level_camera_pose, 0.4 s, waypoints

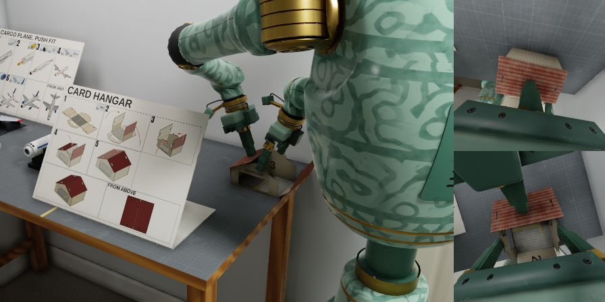R 136 560 1191, -29 94 18, 53 0 85, 110. L 84 556 1223, 34 91 -22, 54 0 84, 0. Base. Camera 1460, 1 41 91, 100 -3 0
R534640548471594518553500585110 L521639556534591478554500584000 B500500500

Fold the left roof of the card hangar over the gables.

L522641555
